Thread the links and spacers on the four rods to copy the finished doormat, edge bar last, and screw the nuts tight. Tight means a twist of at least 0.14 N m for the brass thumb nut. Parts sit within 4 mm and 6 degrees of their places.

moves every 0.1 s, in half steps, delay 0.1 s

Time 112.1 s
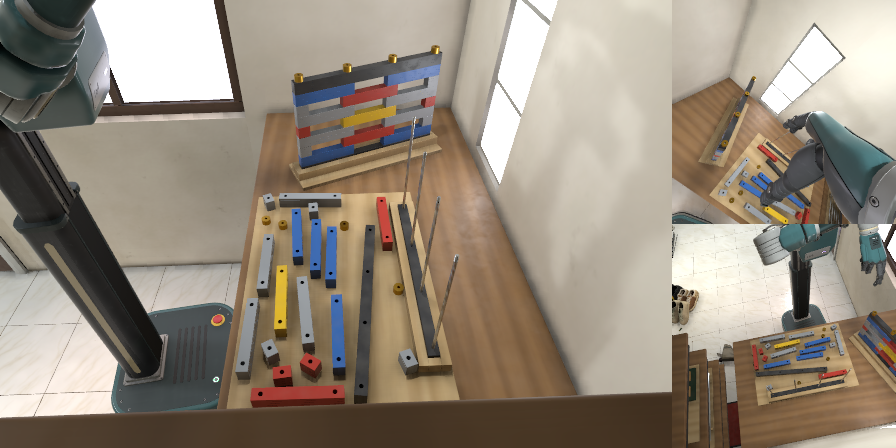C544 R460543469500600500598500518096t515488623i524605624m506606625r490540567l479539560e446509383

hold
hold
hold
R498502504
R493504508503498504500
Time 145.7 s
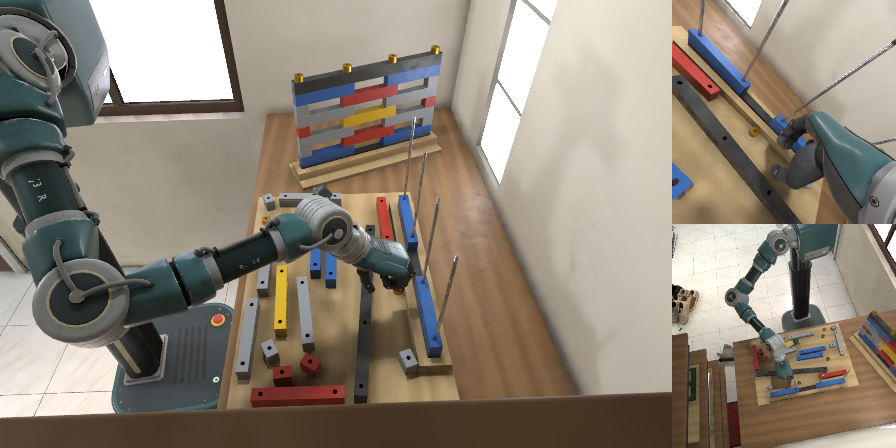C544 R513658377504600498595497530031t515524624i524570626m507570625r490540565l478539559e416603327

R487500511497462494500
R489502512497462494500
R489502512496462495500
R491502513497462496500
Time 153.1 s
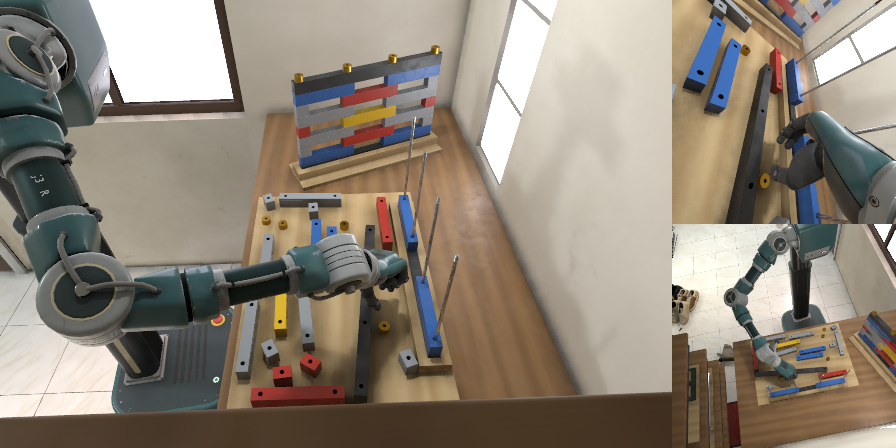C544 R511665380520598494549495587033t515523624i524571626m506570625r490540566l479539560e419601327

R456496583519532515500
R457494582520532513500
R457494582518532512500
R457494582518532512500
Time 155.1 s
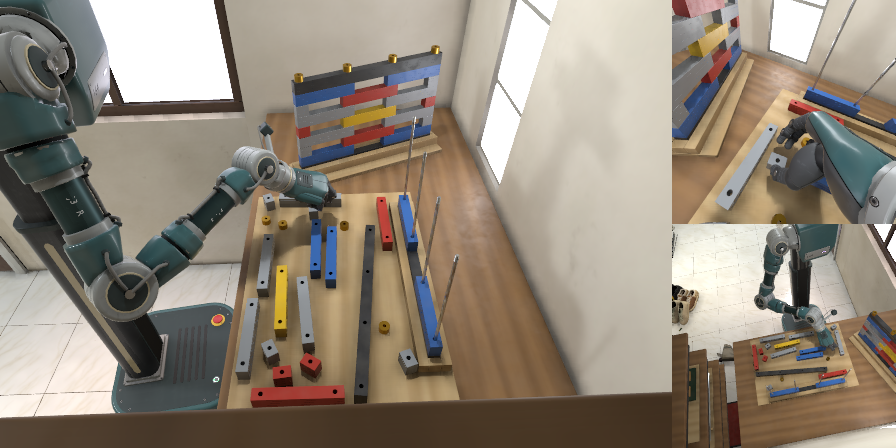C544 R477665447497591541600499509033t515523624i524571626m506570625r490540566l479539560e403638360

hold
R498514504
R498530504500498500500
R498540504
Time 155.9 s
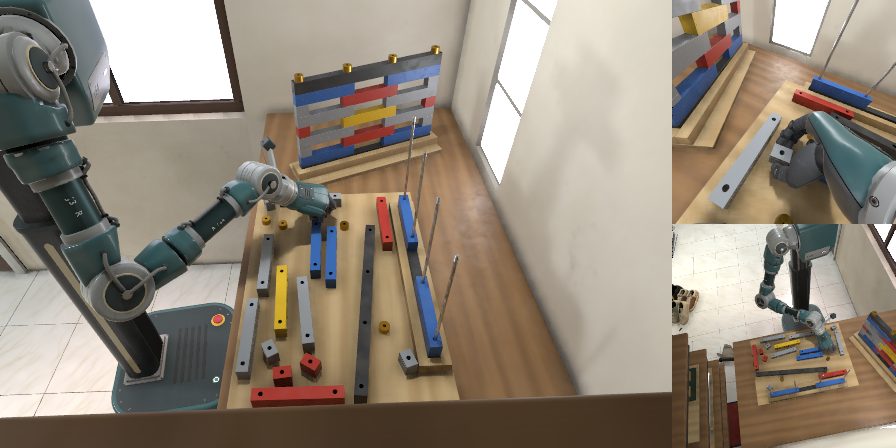C544 R477675447497591541600499510024t515527624i524565626m506566625r490540566l479539560e400639361

Rt500504500i500494500m501495500
Rt500504500i500494500m500495500
Rt500501500i500498499m500499500
R497496501t501507498i499496498m499497498r500500499l500500499
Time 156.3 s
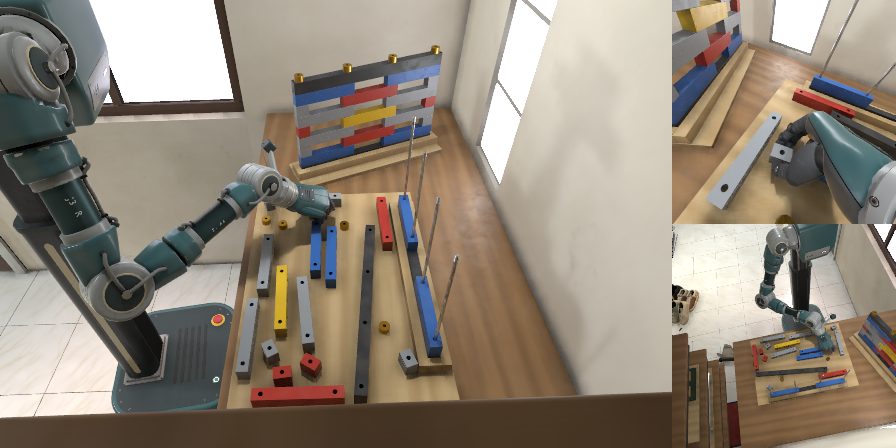C544 R477675447497591541600499510019t515528625i524562626m507563626r490540566l479539560e400639361

R497480501t502514496i499493497m499494497r500500497l500500497
R499458502t502518494i498491497m500493496l501500497
R506432501m500493497r500500497
R516416500i498490497r500500497l501501497
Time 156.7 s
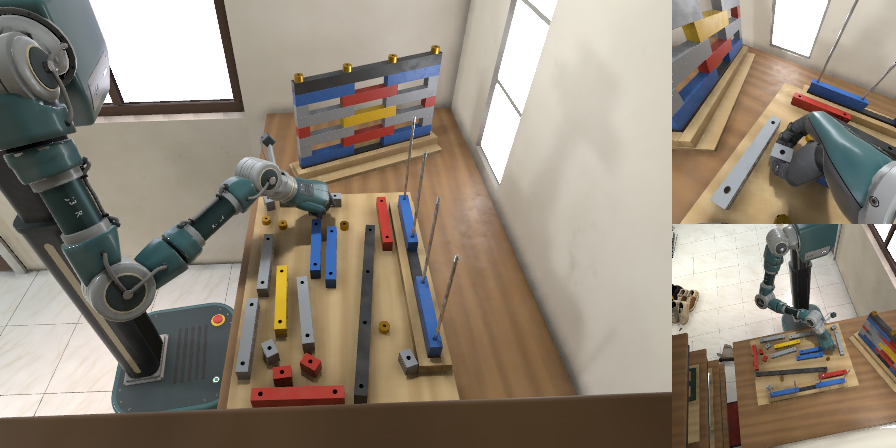C544 R478668447497591542600499510017t515530624i523561625m506562625r491540563l479539557e402638361

R535406499500502500500i499490497e558480502
R553402499r500500497l500500498
R563402498500502500500r500500497l500500498
R563404498499502502500
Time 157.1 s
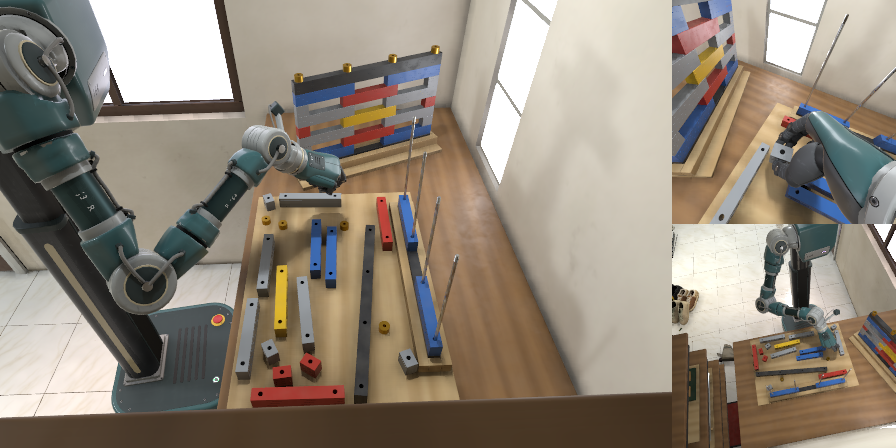C544 R487648447497591542600499508017t515530624i524561626m506562625r491540559l479539554e415634362

R561404497499504502500
R562402500r499501499l500501498
R562404500
R563402498501502498500
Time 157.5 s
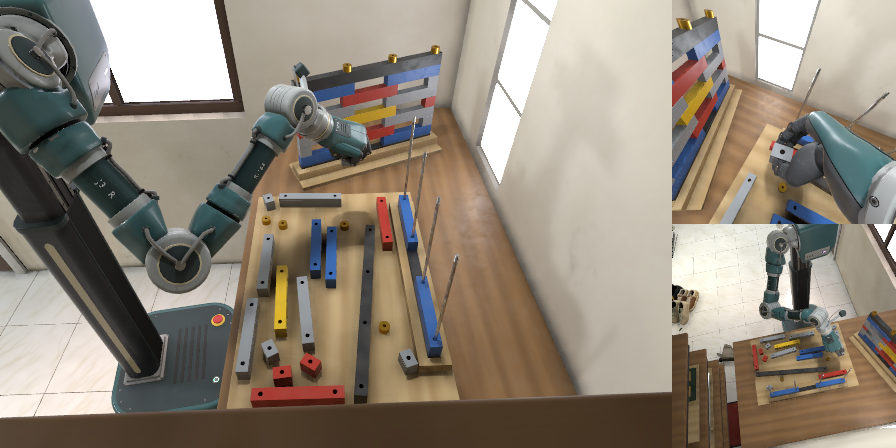C544 R500629446497591541600500507017t515530624i524561626m506562625r490540558l479540552e431626368

R563404498501504498500r500501499l500501499
R563404498
R566408500498504499500
R572414498r500502499
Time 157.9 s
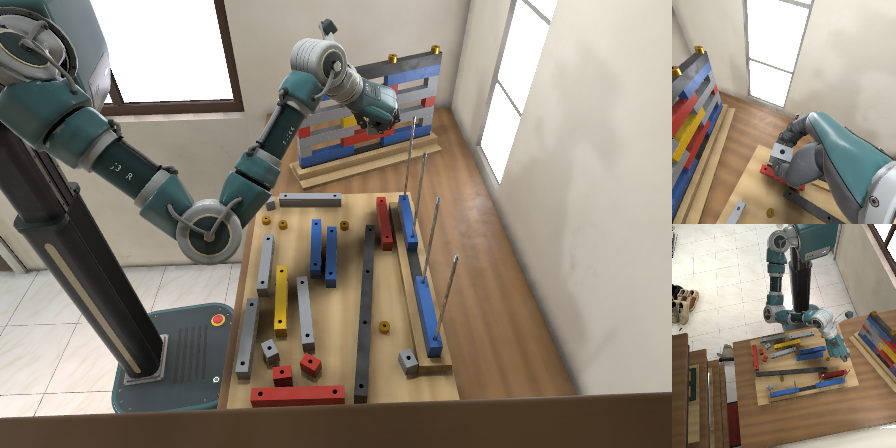C544 R514609445499591542600500504017t515530624i524561626m506562625r490541557l478541551e444615374

R575440500
R575468500
R555498503
R535512503
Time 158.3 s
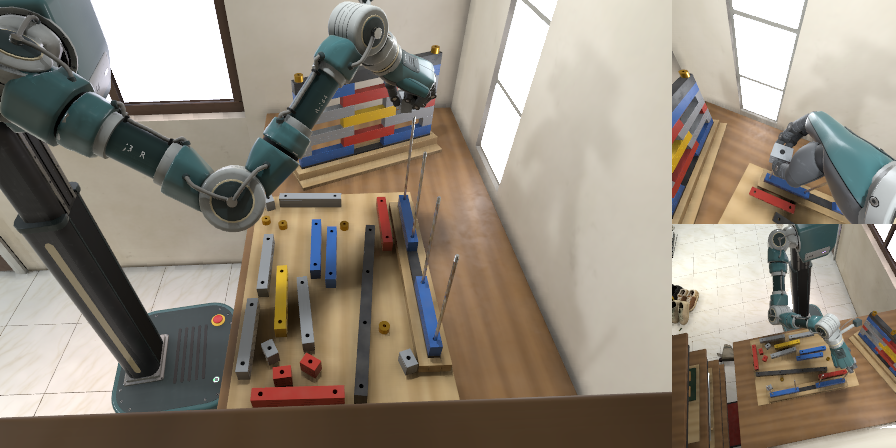C544 R529601445498591541600500504017t515530624i524561626m506562625r490543556l478541551e452605380

R514514503
R504504502
hold
hold
R497506501503504499500
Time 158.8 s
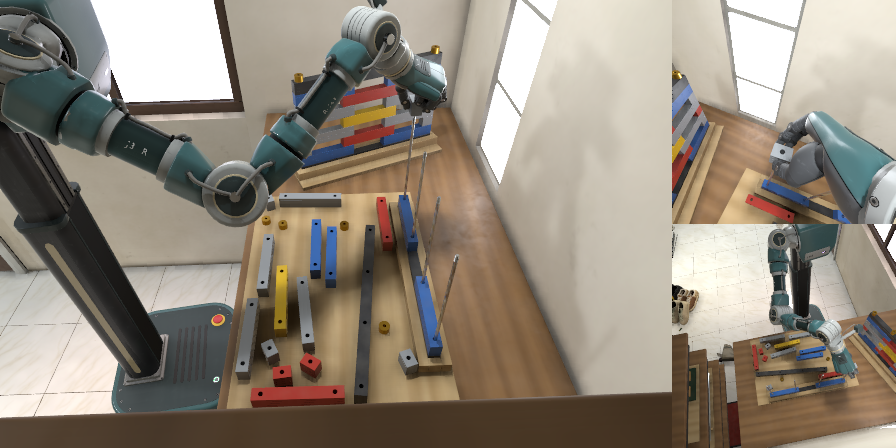C544 R532603445499591541600499504017t515530624i524561626m506562625r490543556l478541551e453605380

R497512501504508500500
R497514501
R498512504
R498514504
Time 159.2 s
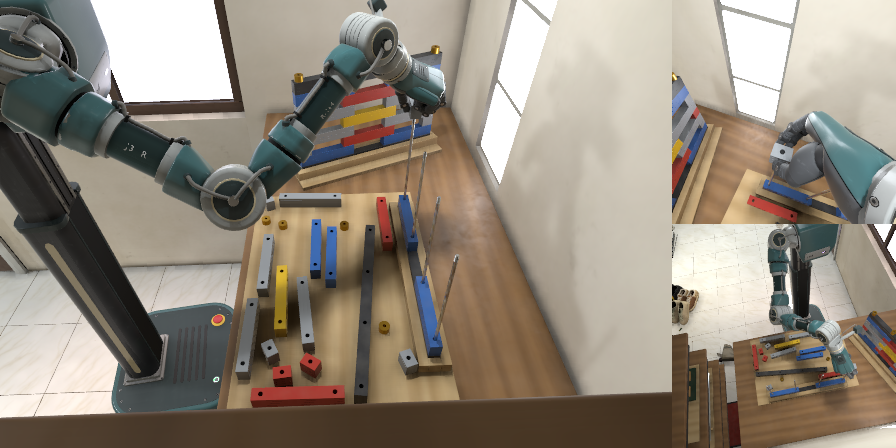C544 R532605445500590543600499500017t515530624i524561626m506562625r490543556l478541551e451607380

R496516503
R497518501
R497516501e497502494
R497510501
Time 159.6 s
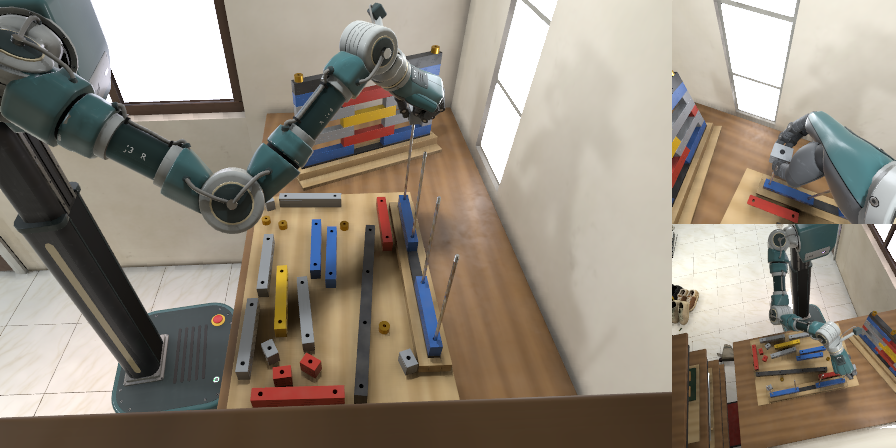C544 R532609445500590543600499500017t515530624i524561626m506562625r490543556l478541551e450609379

hold
hold
R496498503
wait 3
R496498503
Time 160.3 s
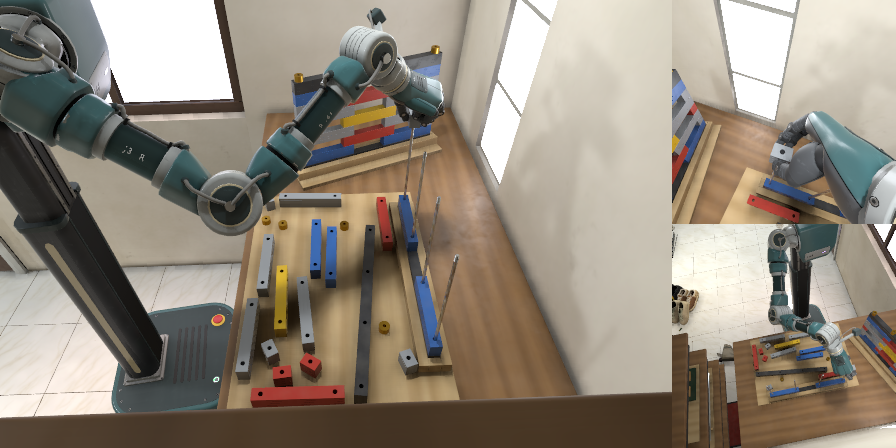C544 R532610445500590543600499500017t515530624i524561626m506562625r490543556l478541551e450609379

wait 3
R497516501
R496536503499502502500
R497562501
R498576504
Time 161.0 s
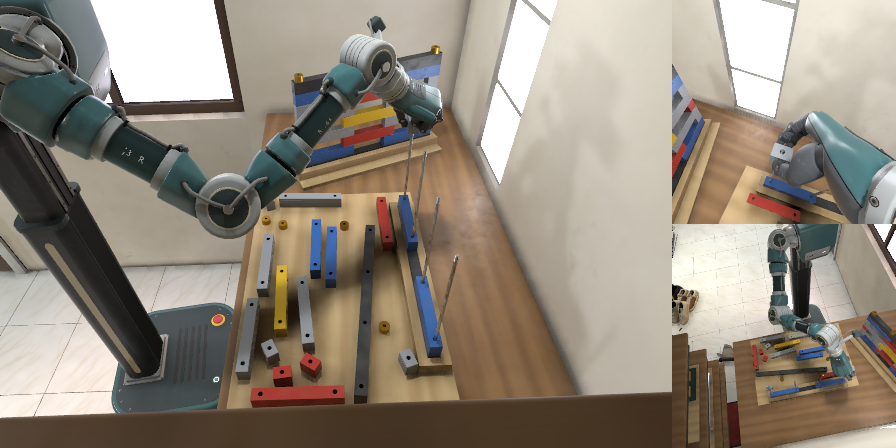C544 R532616446500590543600500499017t515530624i524561626m506562625r490543556l478541551e448612379

R497586501
R496588503
R496590503
R496590503
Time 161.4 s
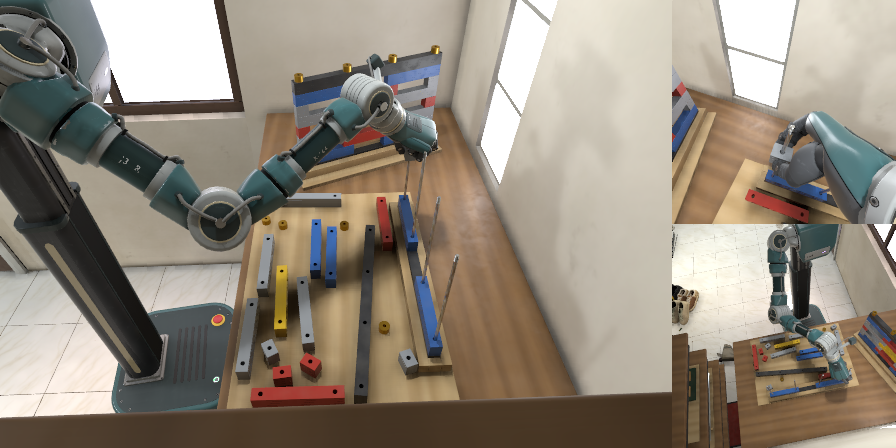C544 R532635446500590543600501499017t515530624i524561626m506562625r490543556l478541551e442618379

R497590501
R497588501
R497578501
R497566501
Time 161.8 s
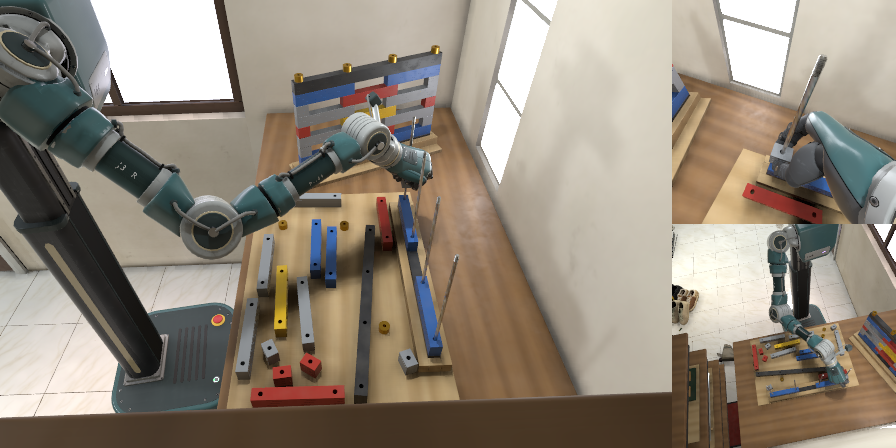C544 R532653446500590543600501499017t515530624i524561626m506562625r490543556l478541551e438624380

R497546501499500497500
R497530501t501513497i498492498m500495499
R497512501t500504499i499497499m500498499
R499504502t500499500i500501500m500500499
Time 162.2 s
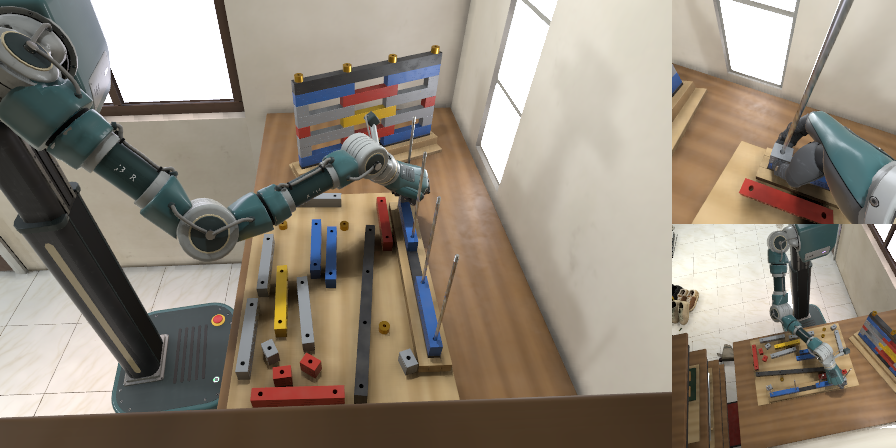C544 R532660446501590543600500499018t514529624i524562626m507563625r490543556l478541551e436625381

Rt500499500m500501500
R497500501t500499500i500502500m500502500
Rt500498500i500503500m500503500
Rt500494500i500507500m500506500r500499501l500499501
Rt501495500i500507500r500499502l501497503
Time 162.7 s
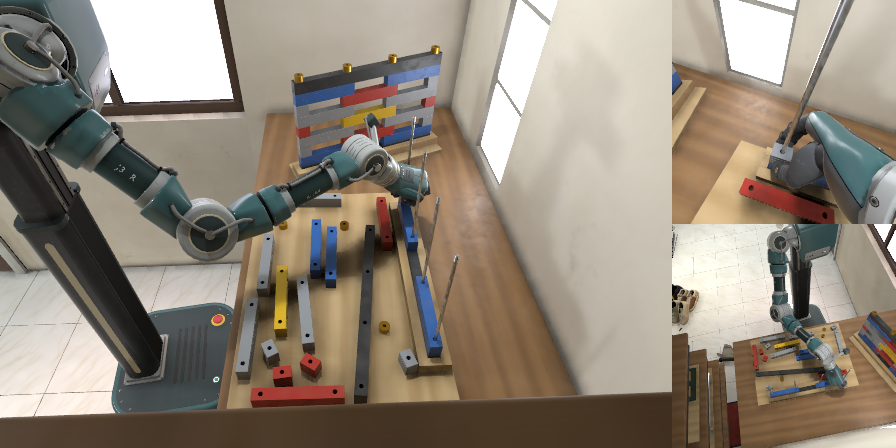C544 R532661446501590543600500499024t514527624i524565626m507566625r490543556l478541551e436625381

Rt501498500m500504500r500498506l500498505
Rr500499504
R497488496r500497504l500500502
R498470487r500498503l500501503e510490482
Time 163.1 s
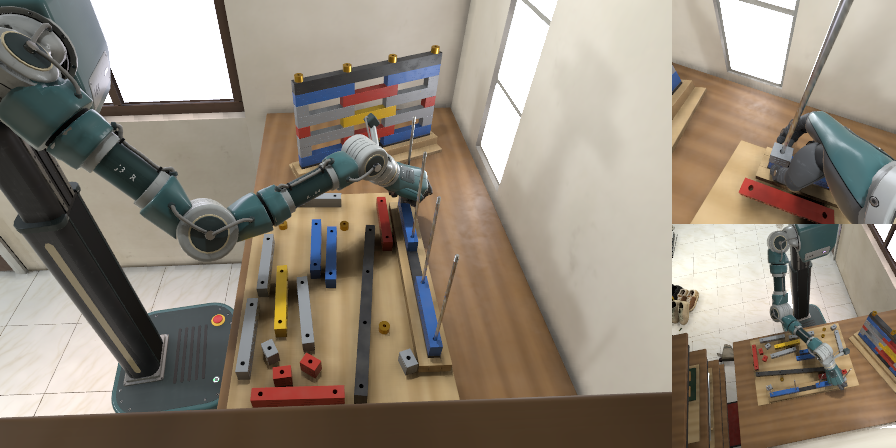C544 R532661445501590543600500499033t515523624i524571626m507571625r490541561l478539556e436625380

R499462481493500501500r500499503
R499466481479498500500l500500503
R498474483468496500500r500501501
R498478483463494500500r500501501l501500501
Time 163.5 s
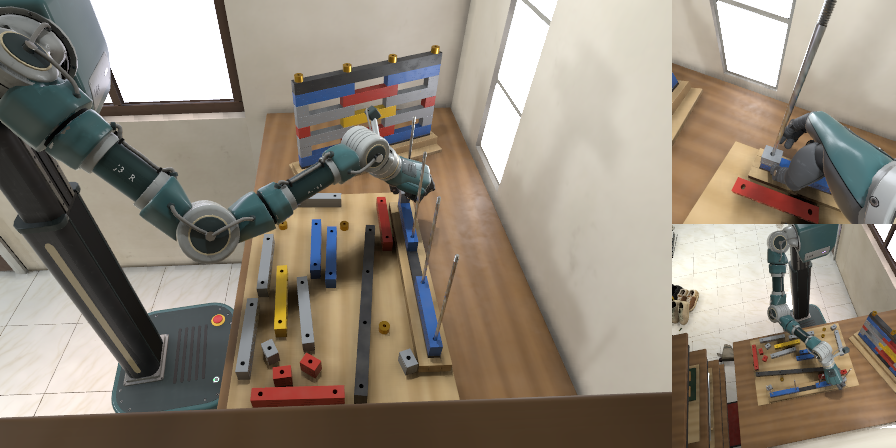C544 R532654441500594534600500500033t515523624i524571626m507571625r490539564l478539559e439622378

R485480482464496499500r500501501l501500501
R461482483470496500500
R430484482479498500500
R405488477
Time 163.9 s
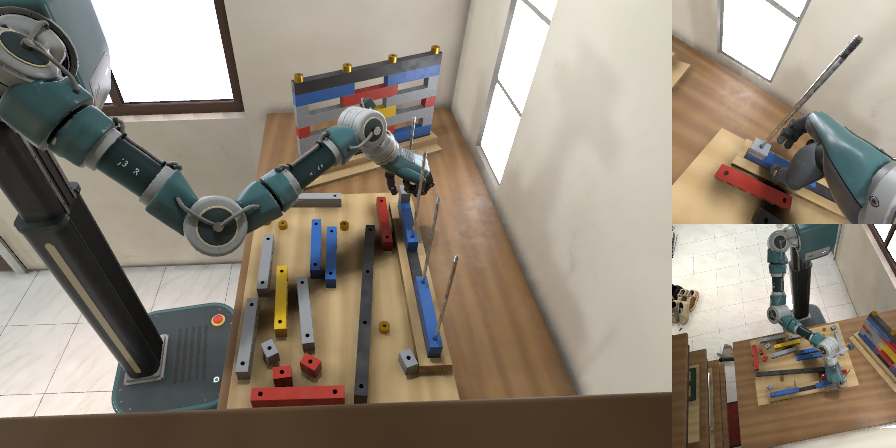C544 R527651437500599512600500503033t515523624i524571626m507571625r490540566l479539560e439621375

R406494471497506501500
R430498461499516502500
R453502449499526502500e468512462
R466504433499534502500
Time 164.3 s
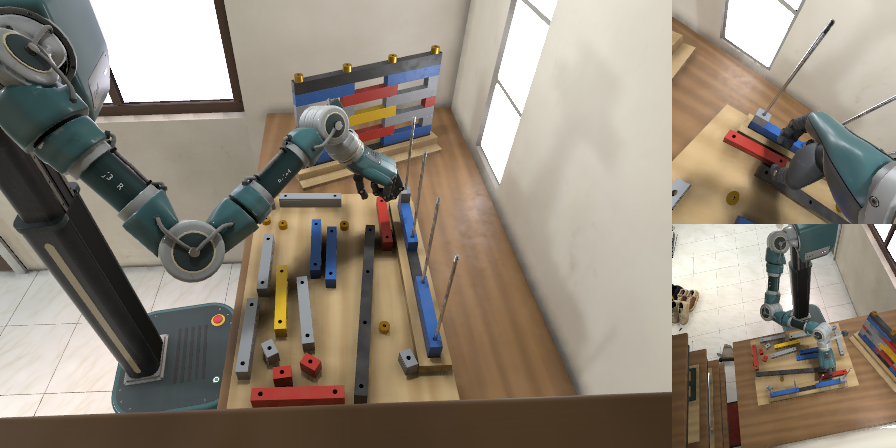C544 R511650429501600509600500496033t515523624i524571626m507571625r490540566l479539560e430626365

R468506421498538504500
R468506414498540504500
R469506412499540502500
R469506412499540502500
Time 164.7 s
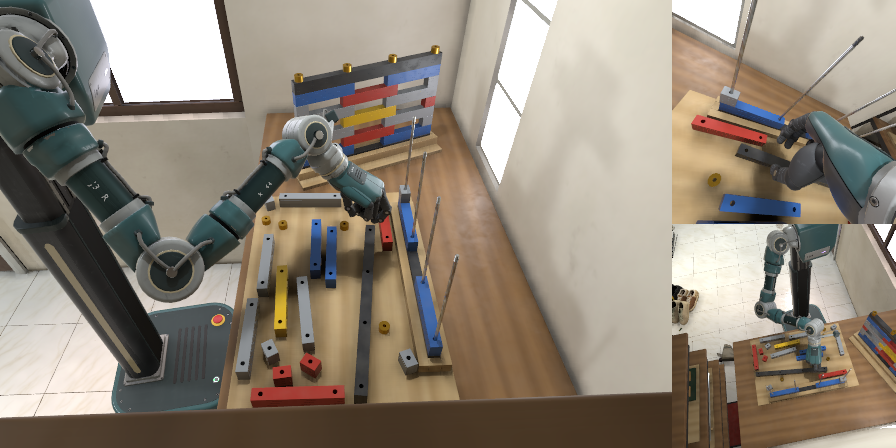C544 R504651413501600509595501469033t515523624i524571626m507571625r490540566l479539560e423627357

R470506410496540503500
R470506410496540503500e468496462
R469506412496540503500
R467506411496540503500
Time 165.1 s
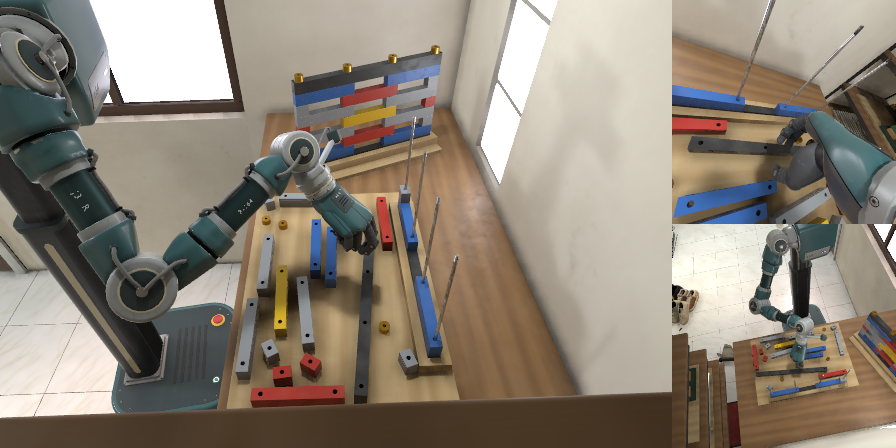C544 R498653394502600507582502443033t515523624i524571626m507571625r490540566l479539560e415627350

R467506411496540503500
R470506410497540501500
R469506412497538501500
R469506412498538504500e471492470
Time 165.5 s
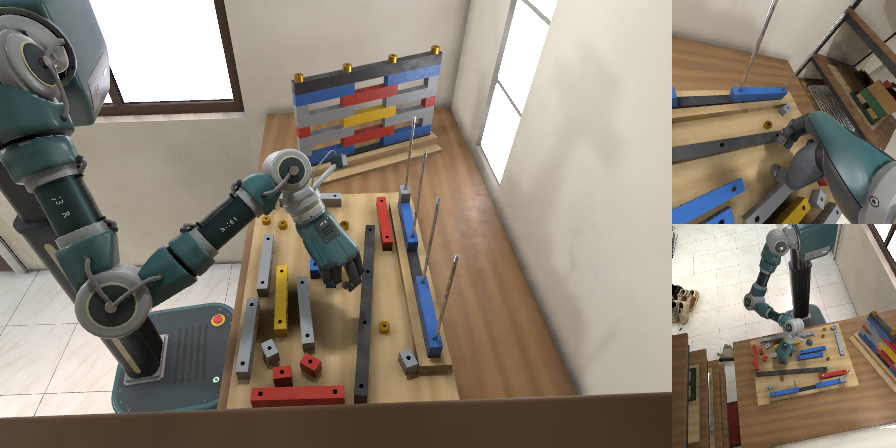C544 R492654375503600505563502422033t515523624i524571626m507571625r490540566l479539560e408627344

R469506412498540504500e474490472
R470506410496540503500
R469506412496540503500
R469506412496540503500
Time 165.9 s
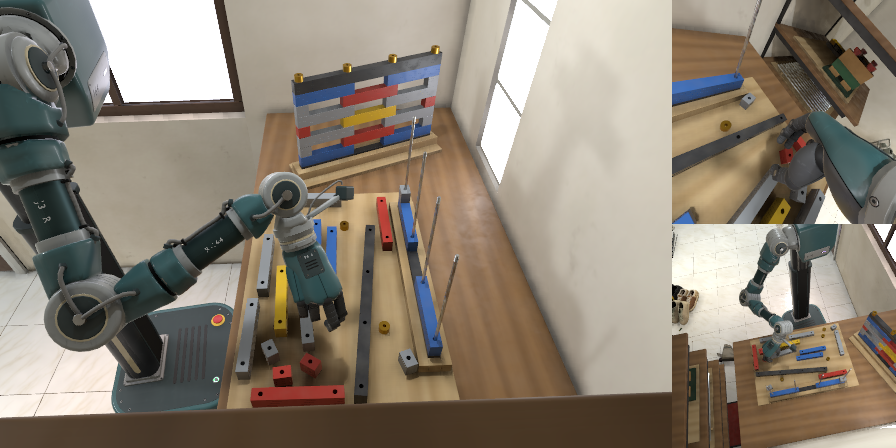C544 R486656356502600503539502408033t515523624i524571626m507571625r490540566l479539560e402626339

R472506423496540503500
R479506443497540501500
R483512452497534501500
R481522448497524501500e487496491
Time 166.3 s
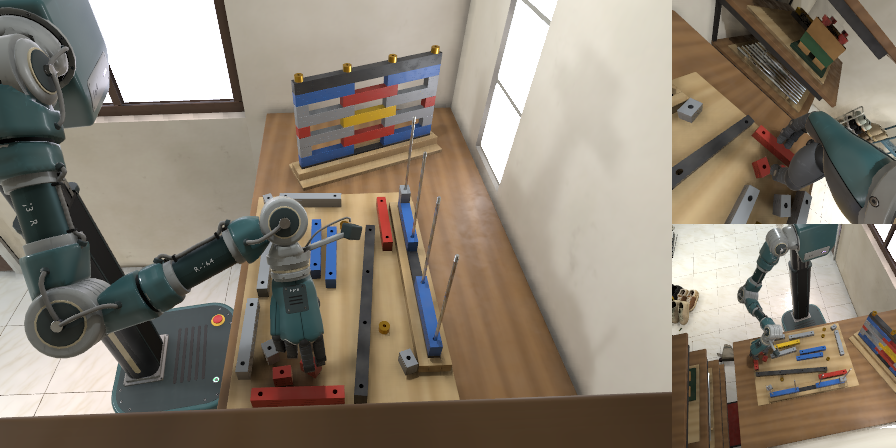C544 R481658341501600502511502401033t515523624i524571626m507571625r490540566l479539560e400626339

R481532448497514501500
R484542464
R492536482
R496520495
